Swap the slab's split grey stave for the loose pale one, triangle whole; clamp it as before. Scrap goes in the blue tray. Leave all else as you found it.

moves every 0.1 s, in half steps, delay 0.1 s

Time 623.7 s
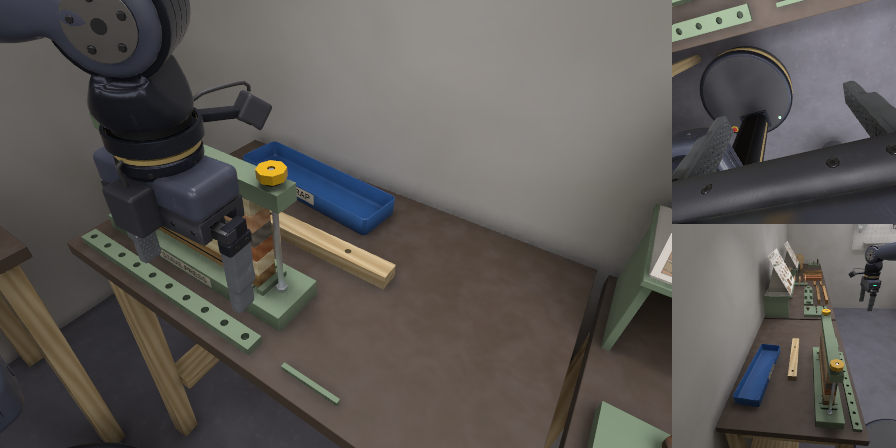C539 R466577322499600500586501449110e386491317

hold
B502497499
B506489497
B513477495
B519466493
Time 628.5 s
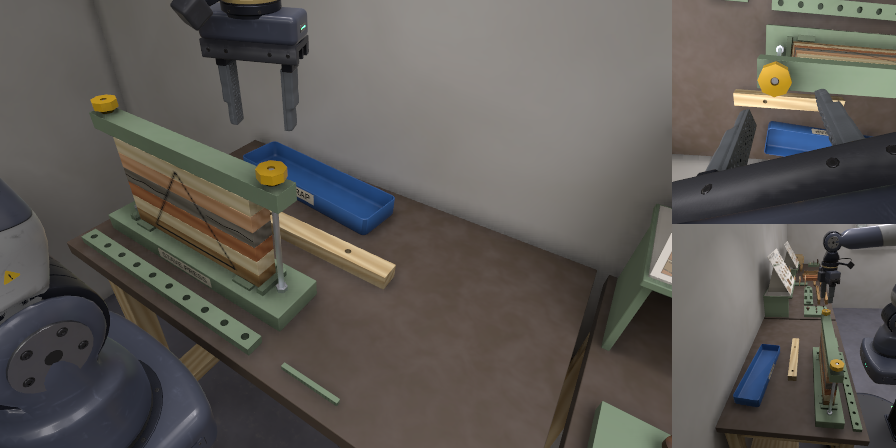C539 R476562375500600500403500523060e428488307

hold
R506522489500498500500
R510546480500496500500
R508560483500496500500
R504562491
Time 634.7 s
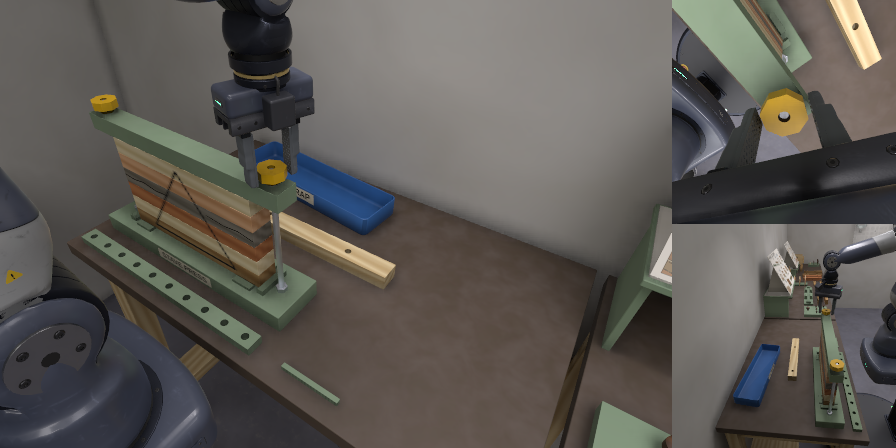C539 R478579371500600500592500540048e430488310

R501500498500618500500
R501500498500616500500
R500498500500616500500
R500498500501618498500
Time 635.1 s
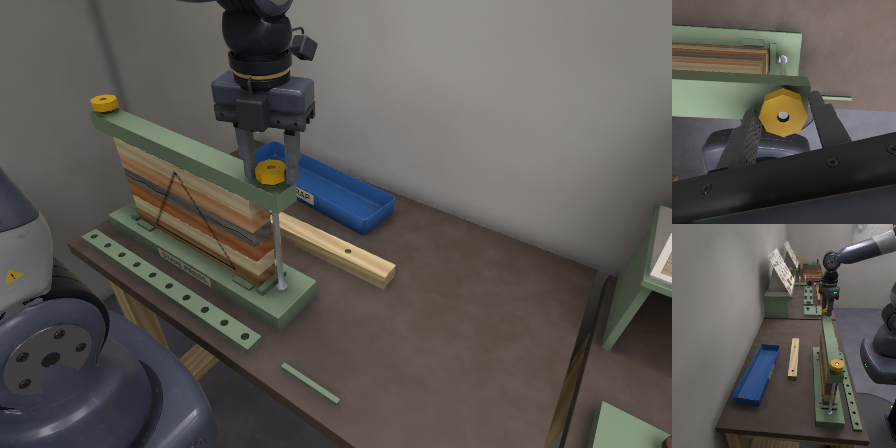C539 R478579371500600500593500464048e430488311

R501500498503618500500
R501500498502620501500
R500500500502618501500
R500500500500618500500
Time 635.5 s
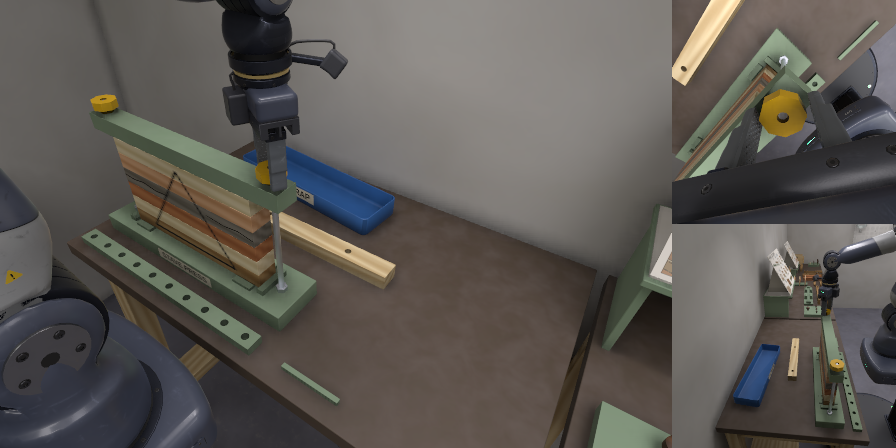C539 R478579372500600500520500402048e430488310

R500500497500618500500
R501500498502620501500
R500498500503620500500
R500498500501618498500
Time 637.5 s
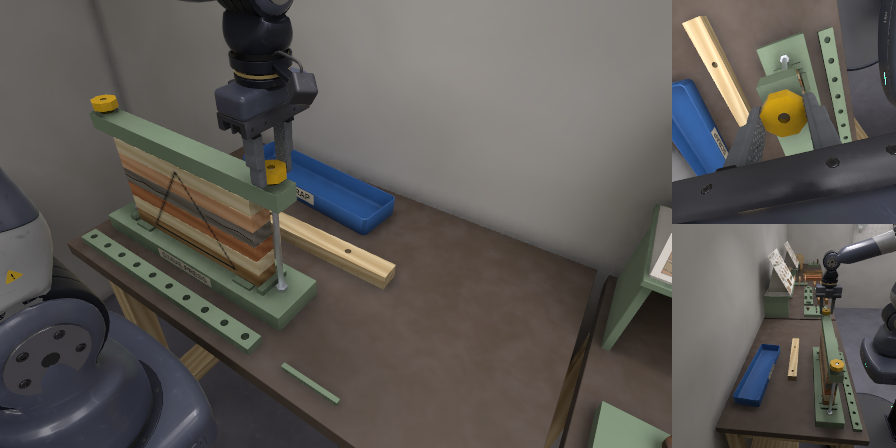C539 R478579372500600500450500413038e430488310

R500500497498388499500
R500500497498388499500
R500500497498388499500
R500500497498388499500
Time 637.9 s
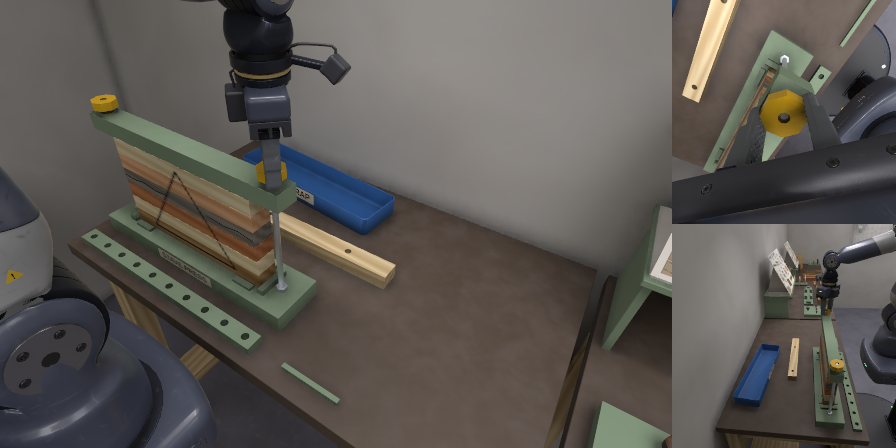C539 R478579372499600500541501409038e430488311

R500500497500386497500
R500500497500388497500
R500500497500386497500
R500500497500390497500
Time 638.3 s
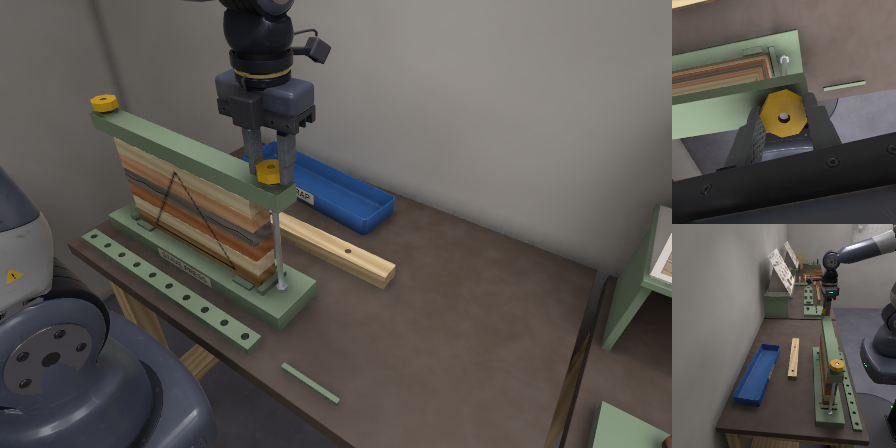C539 R478579372499600500592501461038e430488311

R500500497500388497500
R500500497500386497500
R500500497500388497500
R500500497500388497500
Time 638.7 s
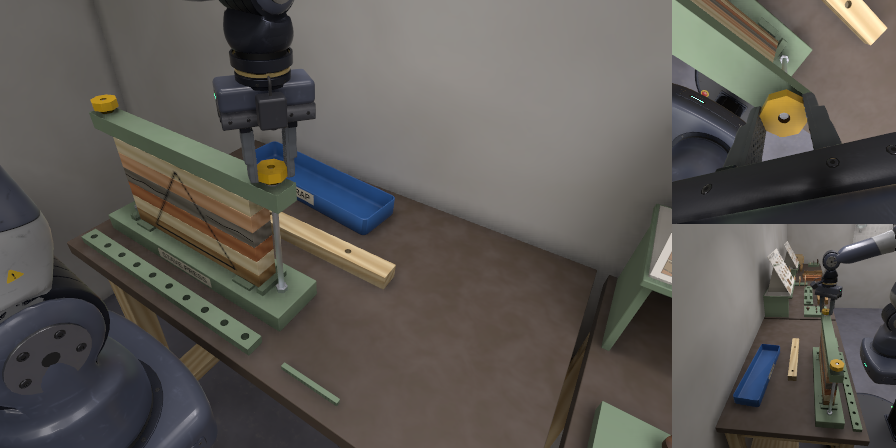C539 R478579372499600500585501553038e430488311

R501500498500388497500
R501500498501388498500
R501500498501390498500
R501500498501390498500
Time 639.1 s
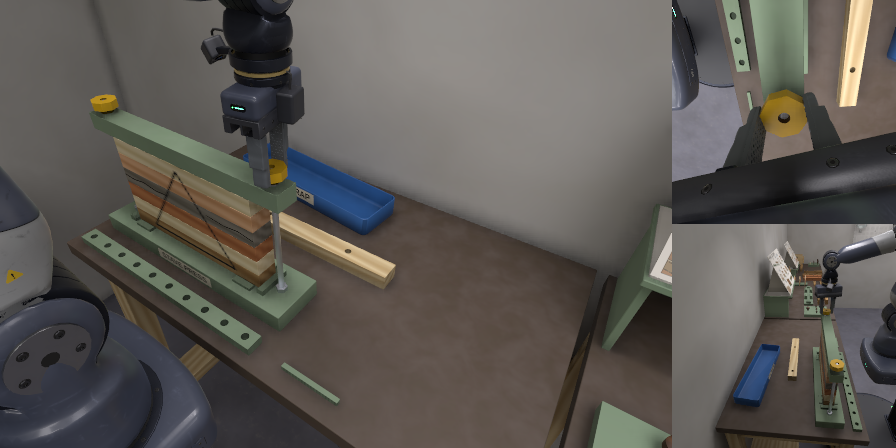C539 R478579372499600500517500599038e430488311

R501500498501390498500
R501500498501388498500
R501500498501412498500
R501500498501458498500
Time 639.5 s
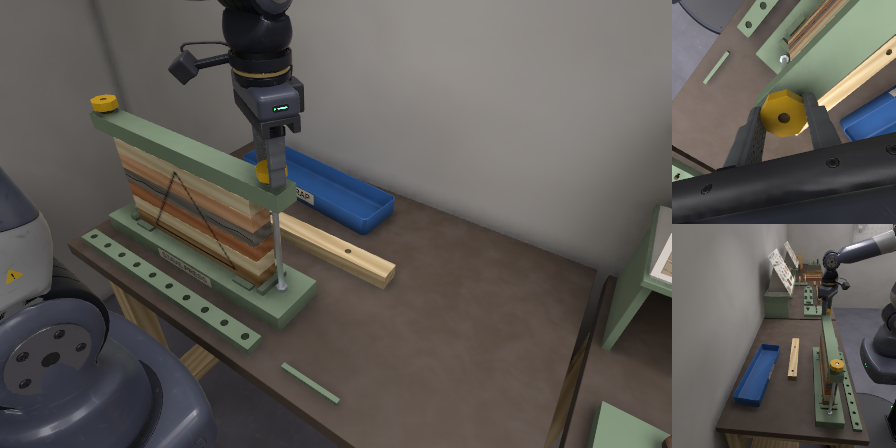C539 R478579372499600500444500583038e430488310

hold
hold
R501500498501500498510
hold
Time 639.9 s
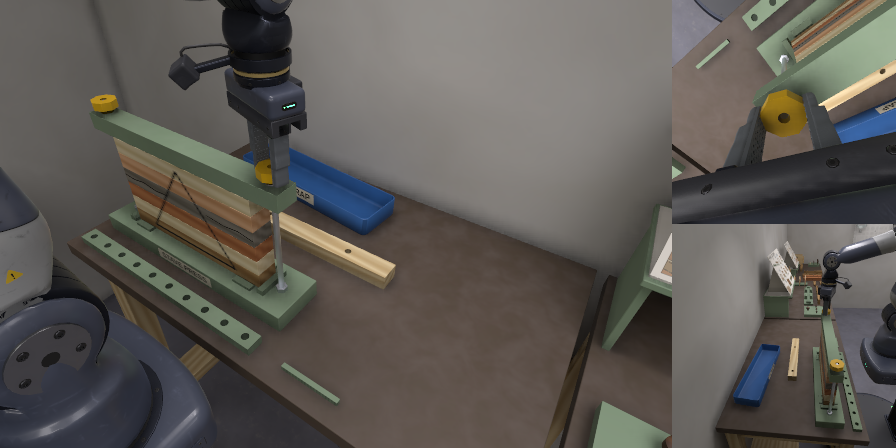C539 R478579372500600500440500580038e430488310

hold
hold
R500498500500508500500
R500498500500550500500
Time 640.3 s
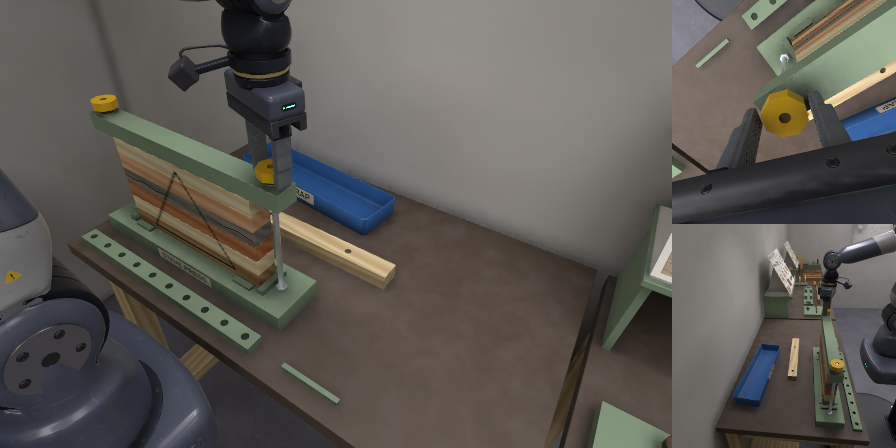C539 R478579371500600500440500580048e430488310

R501500498500594500500
R501500498502614501500
R500500500502618501500
R500500500500618500500
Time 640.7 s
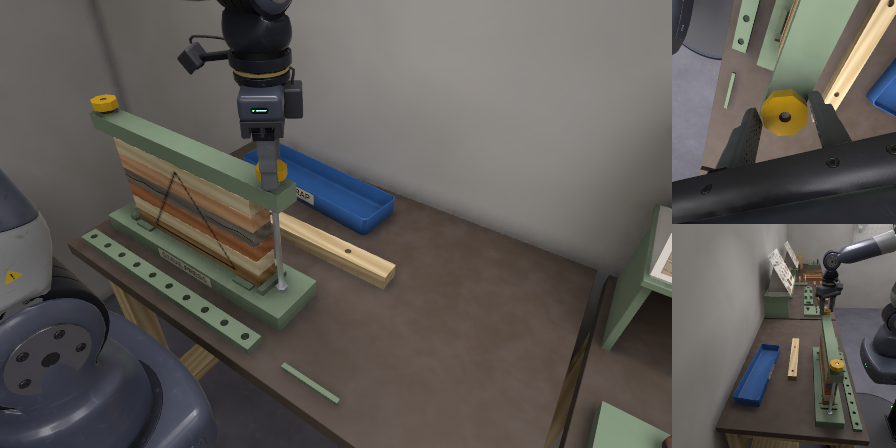C539 R478579371500600500505500600048e430488310

R500500500500618500500
R501500498500616500500
R501500498500618500500
R500500500502620501500
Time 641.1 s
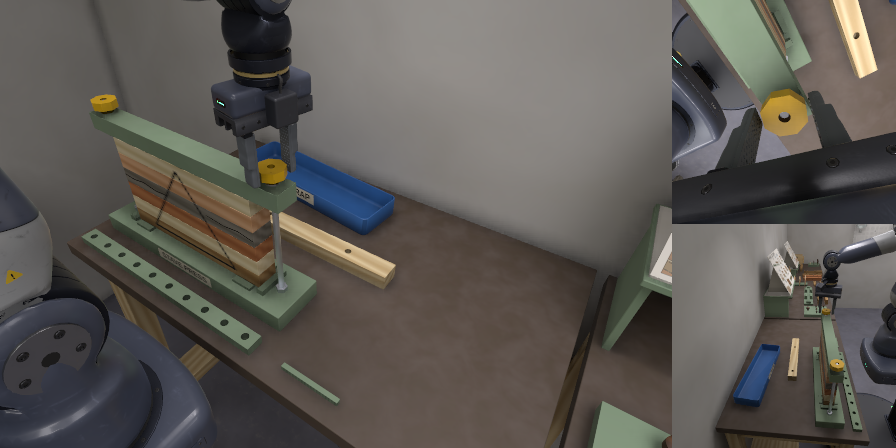C539 R478579371500600500587500550048e430488310

R500498500503618500500
R501498498500618500500
R501500498500616500500
R500500500500616500500
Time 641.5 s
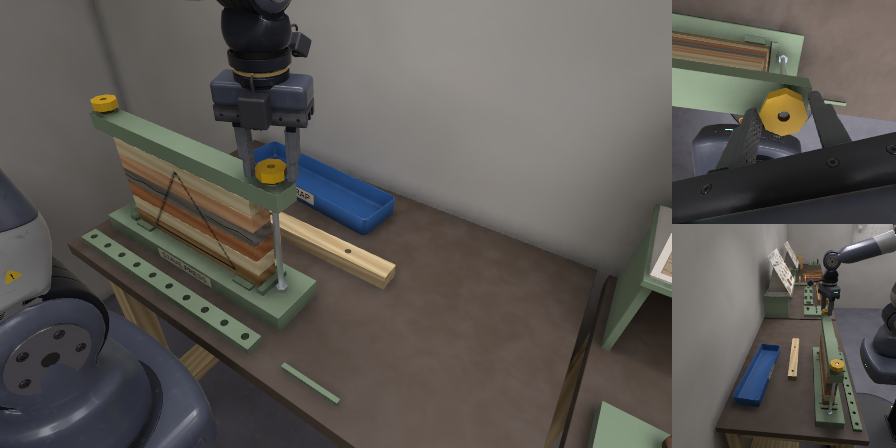C539 R478579371500600500597500474048e430488310

R498500499502618501500
R501500498502618501500
R501500498500618500500
R500500500500618500500
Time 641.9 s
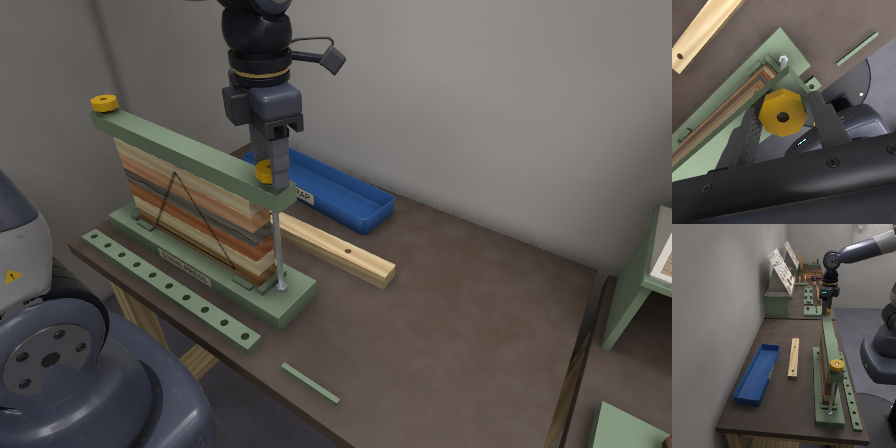C539 R478579371500600500541500409048e430488310

R500500500503618500500
R500500500503620500500
R501498498500618500500
R501498498500616500500
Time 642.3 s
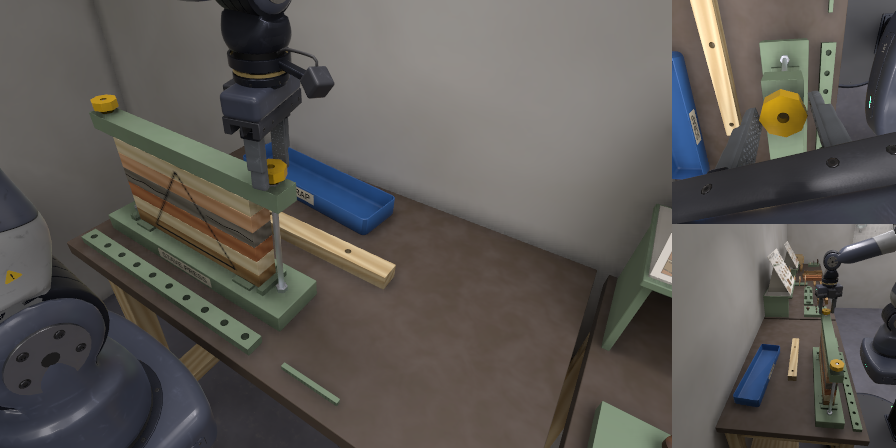C539 R478579372500600500455500411048e430488310

R500500500502618501500
R500500500502620501500
R501500498500614500500
R501500498500586500500
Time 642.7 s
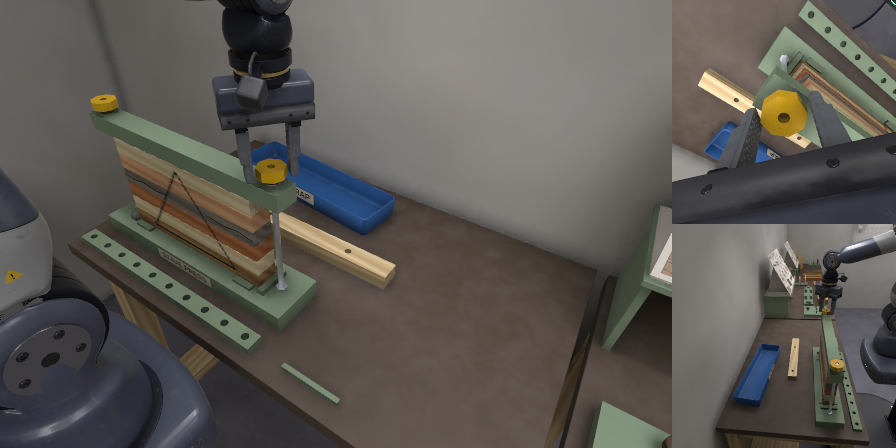C539 R478579372500600500402500478048e430488310

R500500500500554500460
R500500500500526500460
R500500500501508498460
R501500498501502498461
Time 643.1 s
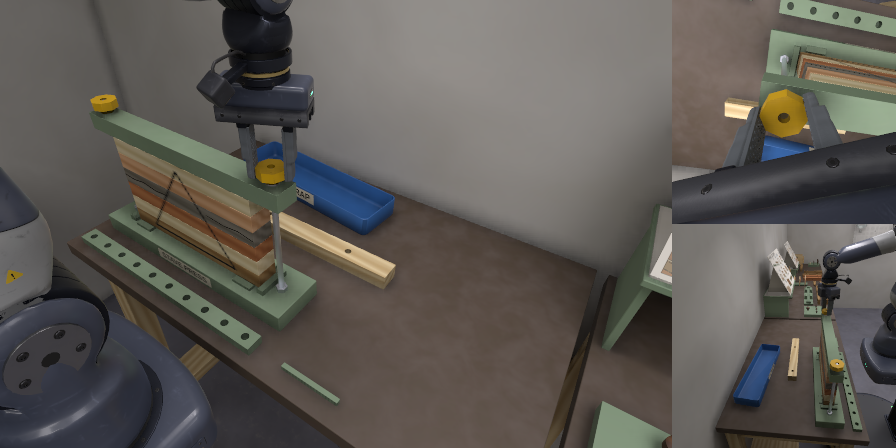C539 R478579372500600500401500514038e430488310

R501500498500492500500
R501500498500452500500
R501498498500410500500
R501498498500392500500
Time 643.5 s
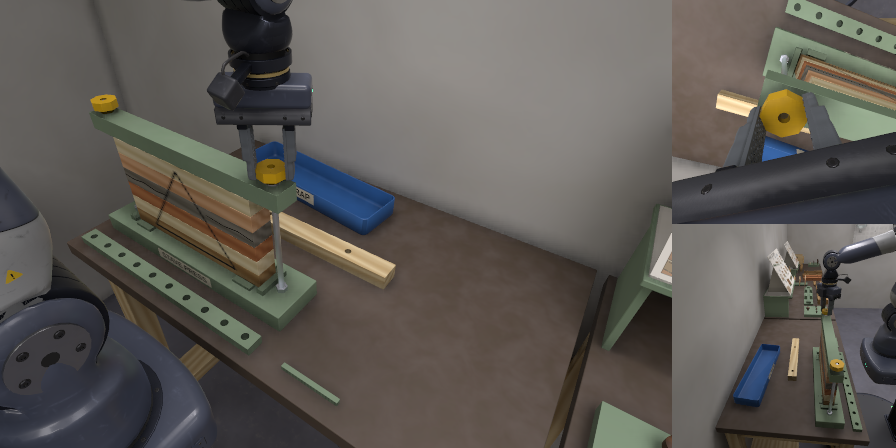C539 R478579372500600500400500490038e430488310

R501498498498388499500
R501498498498388499500
R501498498498386499500
R500498497498386499500
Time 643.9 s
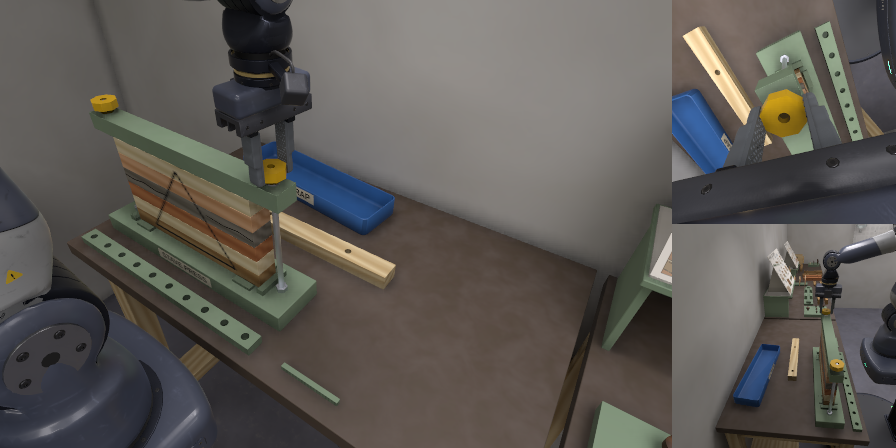C539 R478579372500600500441500419038e430488310

R500498497498386499500
R500498497498388499500
R500498497498390499500
R500498497498386499500
